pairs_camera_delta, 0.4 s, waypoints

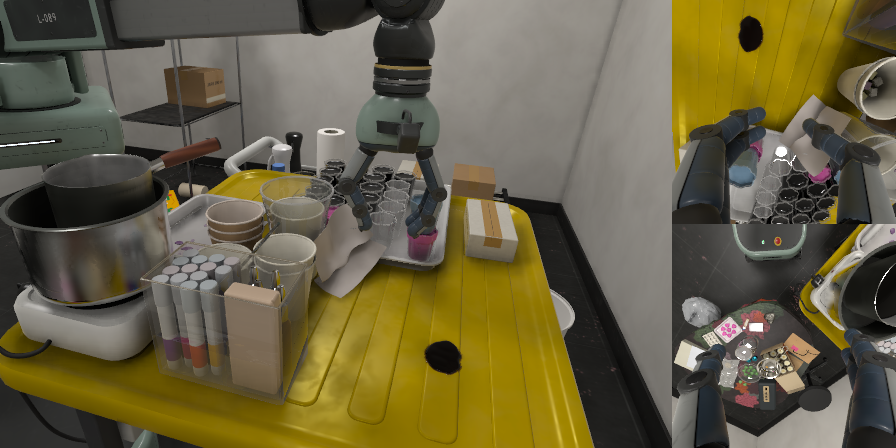R -378 -58 297, -4 89 45, 87 -19 45, 126, tips 0 -75 146, 12 74 147, -12 74 147. L 65 -5 515, -2 91 42, -100 -4 3, 40, tips 0 29 146, 12 -28 147, -12 -28 146. Camera 338, 4 -89 -45

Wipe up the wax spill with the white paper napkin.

R: position x=+0 y=+0 z=+0 | L: position x=-9 y=-10 z=+13 rotation rx=+3.5 ry=-7.8 rz=+1.0 grip=+1 thumb thumb_x=+0 thumb_y=+0 thumb_z=+0 index index_x=+0 index_y=+0 index_z=+0 middle middle_x=+0 middle_y=+0 middle_z=+1
